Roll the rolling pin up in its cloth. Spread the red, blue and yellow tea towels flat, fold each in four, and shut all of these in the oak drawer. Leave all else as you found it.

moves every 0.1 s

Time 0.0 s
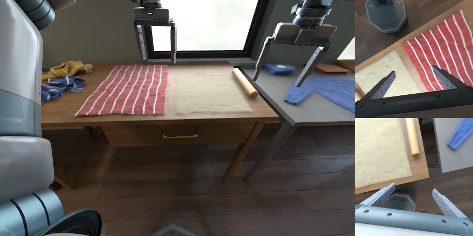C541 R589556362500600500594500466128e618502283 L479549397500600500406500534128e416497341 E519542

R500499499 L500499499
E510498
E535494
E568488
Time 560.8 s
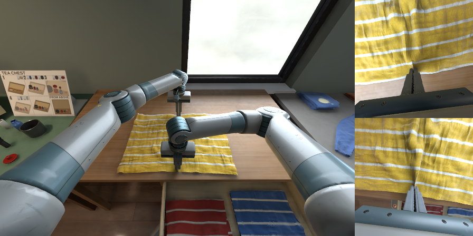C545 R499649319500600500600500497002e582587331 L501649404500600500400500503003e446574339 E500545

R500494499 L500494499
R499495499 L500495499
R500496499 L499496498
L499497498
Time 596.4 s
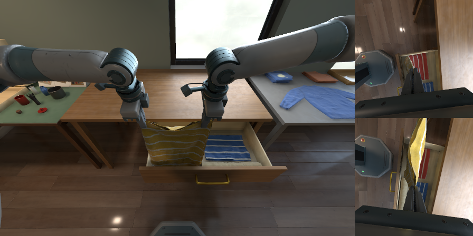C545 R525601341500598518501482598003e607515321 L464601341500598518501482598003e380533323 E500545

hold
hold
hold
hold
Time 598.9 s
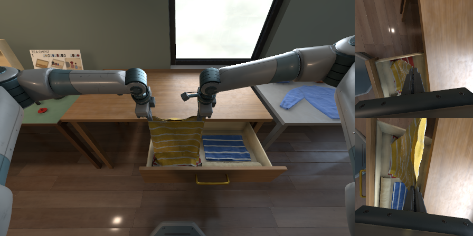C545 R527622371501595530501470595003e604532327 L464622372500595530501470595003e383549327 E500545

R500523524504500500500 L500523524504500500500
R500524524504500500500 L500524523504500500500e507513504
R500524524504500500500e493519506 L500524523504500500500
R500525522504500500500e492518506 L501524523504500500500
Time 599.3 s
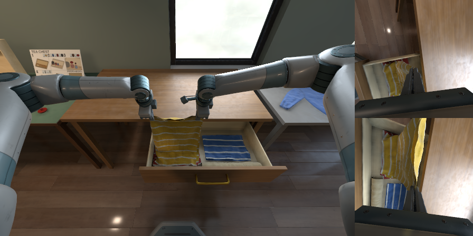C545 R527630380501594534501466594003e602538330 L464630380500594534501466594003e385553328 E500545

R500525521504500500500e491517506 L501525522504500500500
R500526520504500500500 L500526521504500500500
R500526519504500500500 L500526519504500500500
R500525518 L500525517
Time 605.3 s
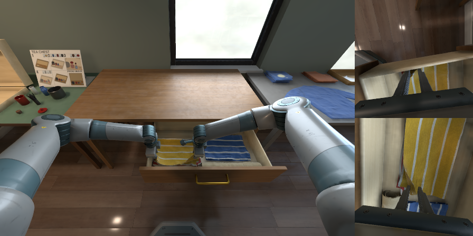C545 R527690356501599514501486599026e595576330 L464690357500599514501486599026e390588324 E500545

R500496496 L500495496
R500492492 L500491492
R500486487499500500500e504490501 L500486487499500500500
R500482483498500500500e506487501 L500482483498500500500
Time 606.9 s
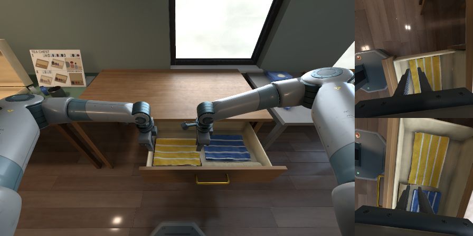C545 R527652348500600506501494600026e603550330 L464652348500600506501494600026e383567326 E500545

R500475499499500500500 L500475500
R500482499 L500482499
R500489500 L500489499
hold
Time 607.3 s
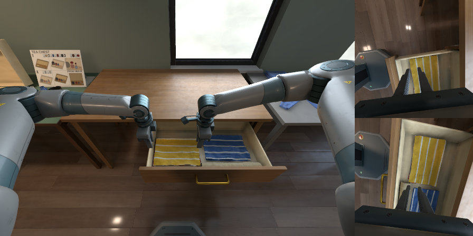C545 R526645348500600505501495600026e604546330 L464645348500600505501495600026e382561326 E500545

R500498499
hold
hold
B495500500
B483500500
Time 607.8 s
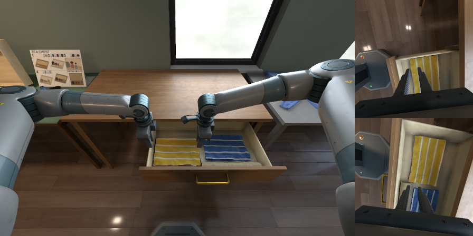C545 R526645347500600505501495600026e604545329 L464645348500600505501495600026e382561326 E500545

B468500500
B459500500
B460500501
B471500501
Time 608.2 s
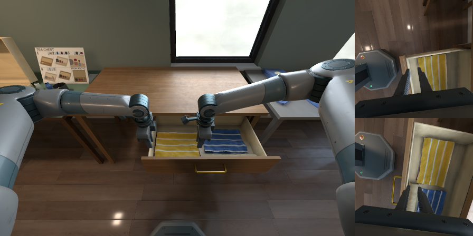C545 R526644348500600506501494600026e604545331 L464644348500600506501494600026e382561327 E500545

hold
hold
hold
hold
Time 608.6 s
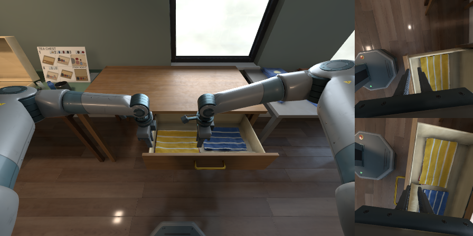C545 R526646348500600505501495600026e604546329 L464646349500600505501495600026e383561325 E500545

hold
hold
hold
hold
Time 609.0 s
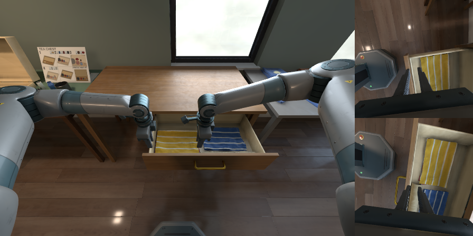C545 R526645348500600506501494600026e604545330 L464645349500600506501494600026e382561327 E500545

hold
hold
hold
hold
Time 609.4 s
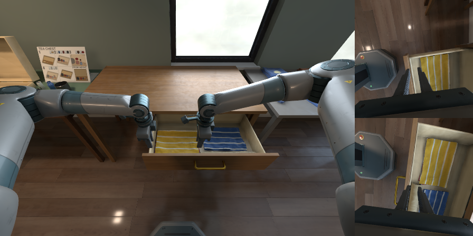C545 R526645348500600505501495600026e604545329 L464645348500600505501495600026e382561326 E500545

R501499498500500500512
R503499494501500500500
R505500489502500500500
R509500481504500500500
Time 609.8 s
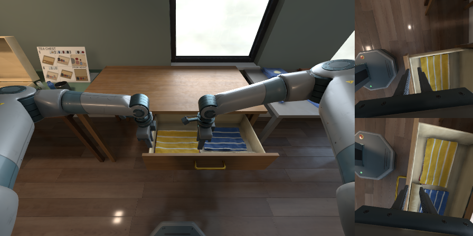C545 R527645346500600506501494600038e605545329 L464645348500600505501495600026e383561326 E500545

R513501475506500500500
R517502469507500500500
R519504467508500500500
R521508466509500500500
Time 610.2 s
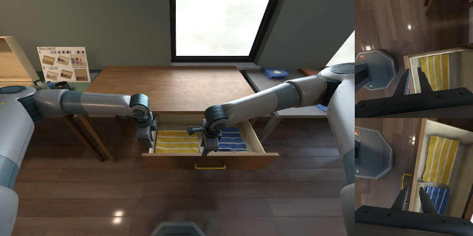C545 R532646337500599514501486599038e611547326 L464645348500600505501495600026e382561326 E500545

R521512468510500500500
R519519472509500500500
R516526476508500500500e508528494
R513530482506500500500e506531494
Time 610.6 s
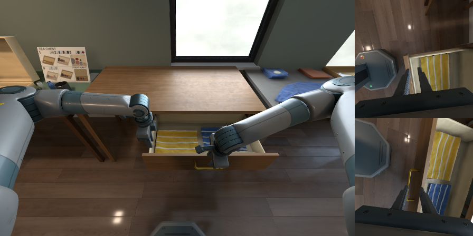C545 R539652327500597525501475597038e616555323 L464645348500600505501495600026e382561327 E500545

R510530487505500500500e504529495
R507526492504500500500
R505520494503500500500
R503512497
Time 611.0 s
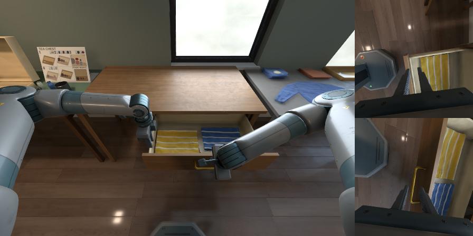C545 R542662324500595530501470595038e617564321 L464645348500600505501495600026e382561326 E500545

hold
hold
R500499499
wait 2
R500504501501500500500
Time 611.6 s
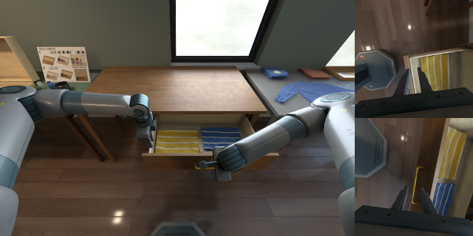C545 R542663323500595531501469595038e618565321 L464645348500600505501495600026e382561326 E500545

R500509503
R500517505502500500500
R500522507
R500526508502500500500
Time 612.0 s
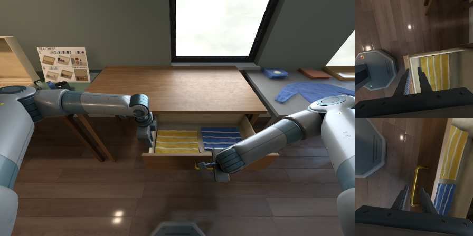C545 R542668325500595532501468595038e617569320 L464645348500600505501495600026e382561326 E500545

R499526508502500500500
R500523506
R500517505502500500500
R500510503
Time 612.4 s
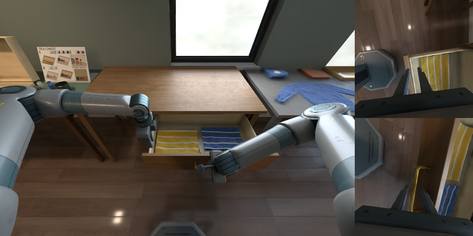C545 R542676328500594534501466594038e616575320 L464645348500600505501495600026e382561326 E500545

hold
hold
hold
hold
hold
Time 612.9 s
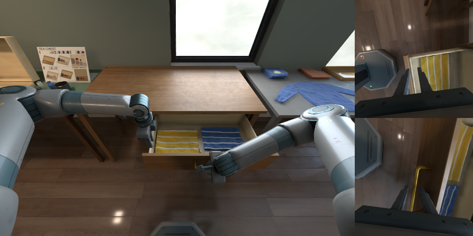C545 R542678329500594534501466594038e616576320 L464645348500600505501495600026e382561326 E500545

R500499499500500500462
hold
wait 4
R500500499
R500500500
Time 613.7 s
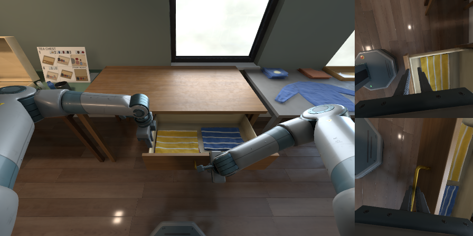C545 R542678329500594535501465594012e616576320 L464645348500600505501495600026e382561326 E500545

R500500503e496496503
R500500505e497495503
R500500508
R500500512
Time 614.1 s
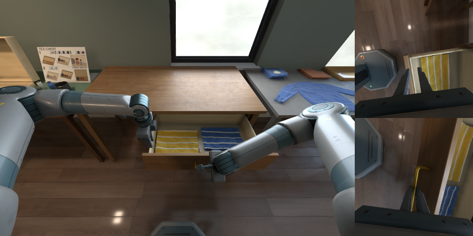C545 R542678329500594533500467594012e615575321 L464645349500600505501495600026e382561327 E500545

R500499516
R500499520
R500499523
R500499524
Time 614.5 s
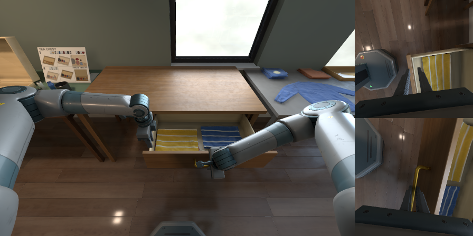C545 R542678333500595532500468595012e615573321 L464645349500600505501495600026e383561327 E500545

R500499526
R500499527
R500499530
R500499531
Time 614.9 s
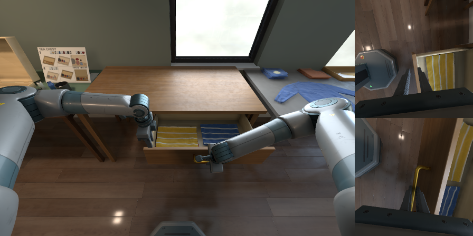C545 R542678340500595532500468595012e615571322 L464645349500600505501495600026e382561327 E500545

R500499532
R500499532e494493505
R500499532
R500499532
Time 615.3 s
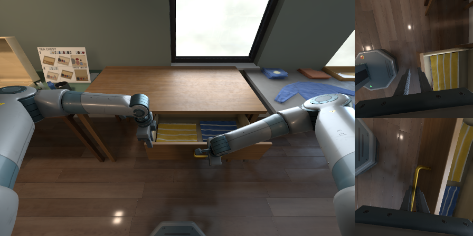C545 R542678348500595532500468595012e614568324 L464645349500600505501495600026e382561327 E500545

R500499532
R500499532
R500499532
R500499532
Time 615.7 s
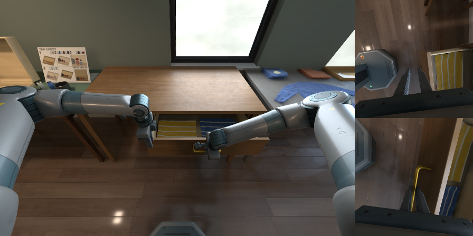C545 R542678356500595532500468595012e612567325 L464645349500600505501495600026e383561327 E500545

R500499532
R500499532
R500499532
R500499531e490496506
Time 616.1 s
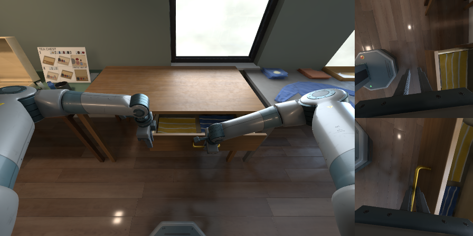C545 R542678364500595532500468595012e610565326 L464645349500600505501495600026e382561327 E500545

R500499524
hold
hold
R500499508
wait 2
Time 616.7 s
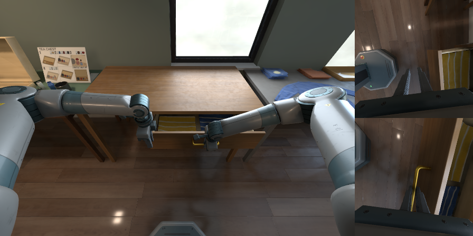C545 R542678367500595533500467595012e609564327 L464645349500600505501495600026e382561327 E500545

R500499516
R500499524
R500499530
R500499532
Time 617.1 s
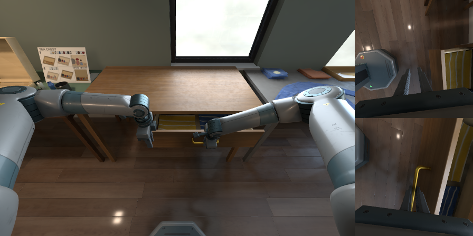C545 R543678372500595532500468595012e608564328 L464645349500600506501494600026e382561327 E500545

R500499531
R500499531
R500499531
R500499532
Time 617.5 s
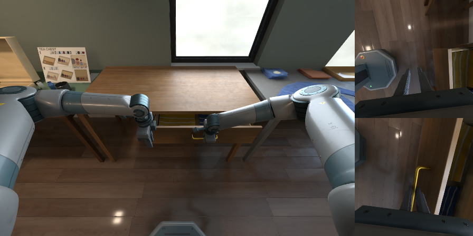C545 R543678380500595532500468595012e605564329 L464645349500600505501495600026e382561327 E500545

R500499532
R500499531
R500499531e486502506
R500499531e484501507
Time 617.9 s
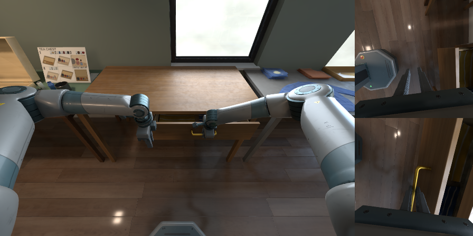C545 R543678388500595532500468595012e602564331 L464645349500600505501495600026e383561327 E500545

R500499531
R500499530
R500499529
R501499528
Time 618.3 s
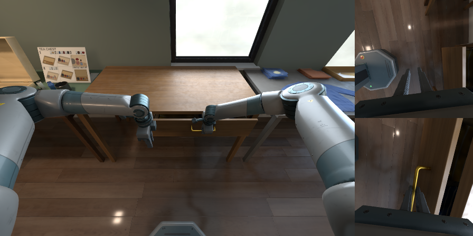C545 R543678396500595532500468595012e598564332 L464645349500600505501495600026e383561327 E500545

R500499526
R500499524
R500499523
R500499521
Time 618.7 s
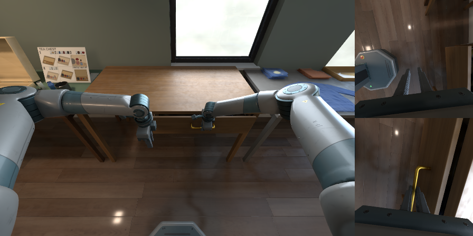C545 R543678402500595533500467595012e595565333 L464645349500600505501495600026e383561327 E500545

R500499519
R500499517
R501499516
R501499514
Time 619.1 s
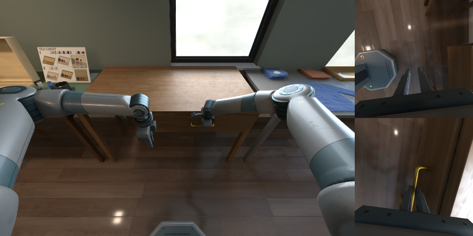C545 R543678406500595533500467595012e593566334 L464645349500600505501495600026e383561327 E500545

R501499513
R501499511
hold
hold
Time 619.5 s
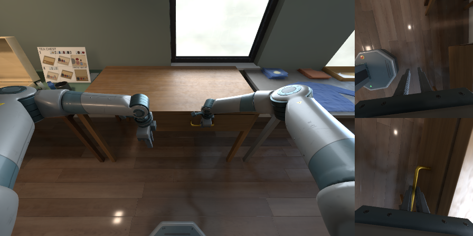C545 R543678408500595533500467595012e592567334 L464645349500600505501495600026e383561327 E500545

hold
R500499508
R500499509
R500499510
R501499511
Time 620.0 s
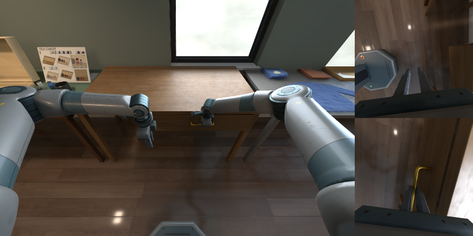C545 R543678409500594533500467594012e591567334 L464645349500600505501495600026e383561327 E500545

R501499512
R501499513
R501499513
R501499513
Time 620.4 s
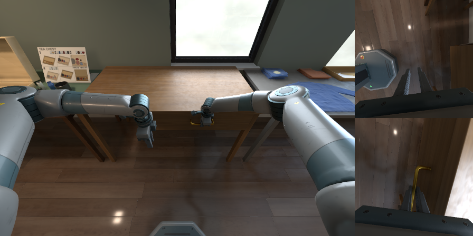C545 R543678411500595533500467595012e590568334 L464645349500600505501495600026e383561327 E500545

R501499513
R501499513
R501499511
R501499510
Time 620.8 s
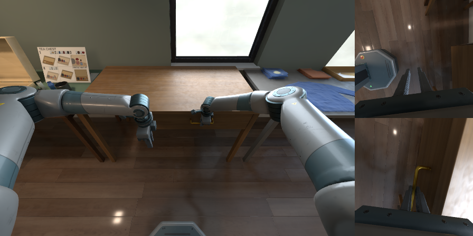C545 R543678413500595533500467595012e589569335 L464645349500600505501495600026e383561327 E500545

hold
hold
hold
R501499507
R501499508
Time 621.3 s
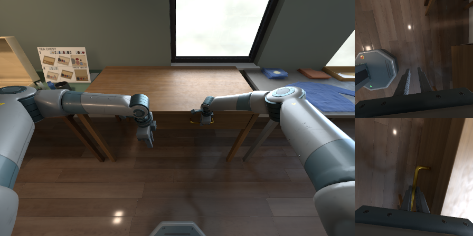C545 R543678413500594533500467594012e589569335 L464645349500600505501495600026e383561327 E500545

R501499509
R501499509
Re493501502
R501499509
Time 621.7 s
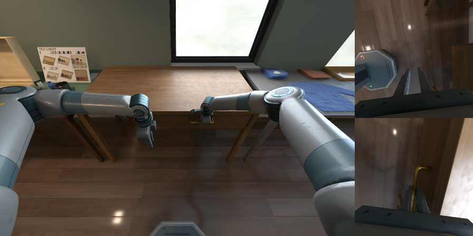C545 R543678414500595533500467595012e588569335 L464645349500600506501494600026e383561327 E500545

hold
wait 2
R501499504
R501499500
R501499499
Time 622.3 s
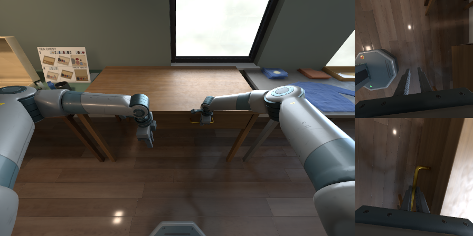C545 R543678413500594533500467594012e588568335 L464645349500600505501495600026e383561327 E500545

hold
hold
hold
R500499499500501500513
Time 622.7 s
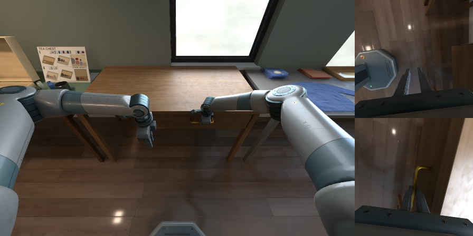C545 R543678413500594534500466594012e589568334 L464645348500600505501495600026e382561326 E500545

hold
hold
hold
hold
hold
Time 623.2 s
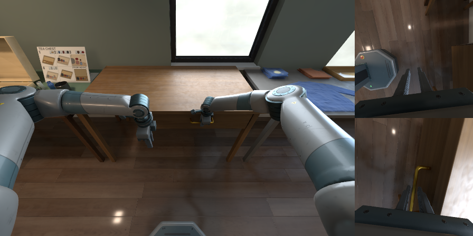C545 R543678413500594534501466594025e589568334 L464645348500600505501495600026e382561326 E500545

R500494498
R500489497
R501481494
R501475491
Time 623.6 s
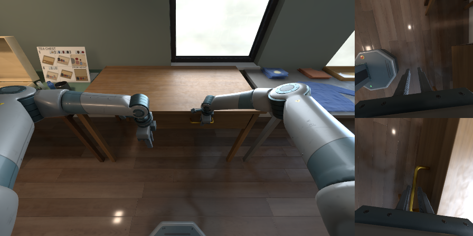C545 R543674412500594534501466594025e590566334 L464645348500600505501495600026e382561326 E500545

R501470485e512477499
R500468478
R501468472499500500500
R502471468498500500500
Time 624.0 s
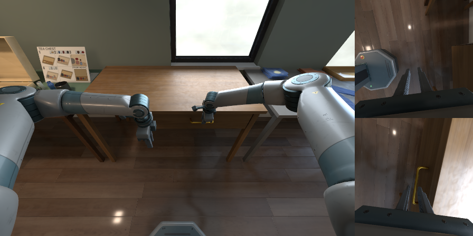C545 R543663405500594534501466594025e596557333 L464645348500600505501495600026e382561326 E500545

R503475464
R503477462497500500500
R504479461497500500500e519481491
R504481460496500500500e516483492
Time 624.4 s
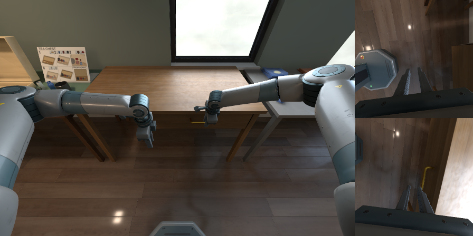C545 R544655392500595531501469595025e604549330 L464645348500600505501495600026e382561326 E500545

R504482459495500500500e515484492
R505483459495500500500e516486491
R505484458494500500500e514485491
R505485458494500500500
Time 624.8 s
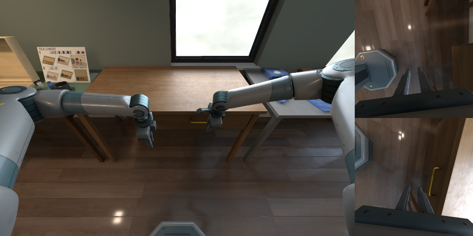C545 R546650378500597526501474597025e610543326 L464645348500600505501495600026e382561326 E500545

R504486458494500500500
R505487458494500500500
R506489457494500500500
R506489457494500500500
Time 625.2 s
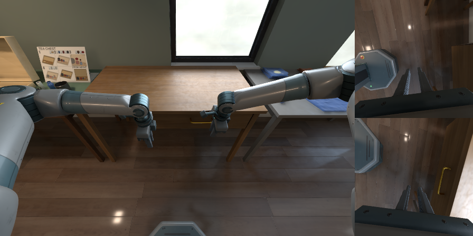C545 R547646364500598520502480598025e616539322 L464644348500600505501495600026e382561326 E500545

R505491460495500500500
R504494465496500500500e507494494
R503496473497500500500
R503497480497500500500
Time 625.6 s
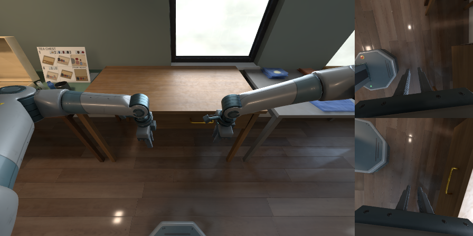C545 R548644353500599516501484599025e620537319 L464645348500600505501495600026e382561326 E500545

R502498488
hold
R500499497
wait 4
R499500499
hold
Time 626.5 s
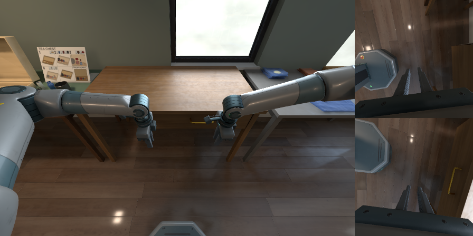C545 R549644351500599514502486599025e620537318 L464645348500600505501495600026e382561326 E500545

hold
hold
hold
hold
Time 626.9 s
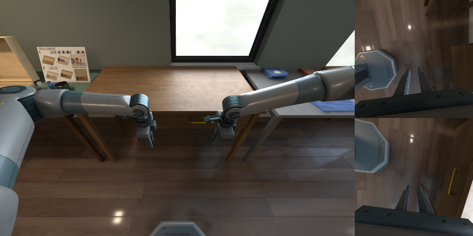C545 R549644351500599514502486599025e620537319 L464645348500600505501495600026e382561326 E500545

hold
hold
hold
hold
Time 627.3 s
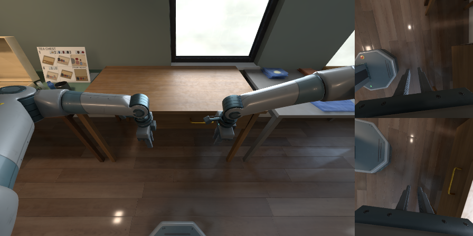C545 R549644351500599514502486599025e620537319 L464645348500600505501495600026e382561326 E500545

done
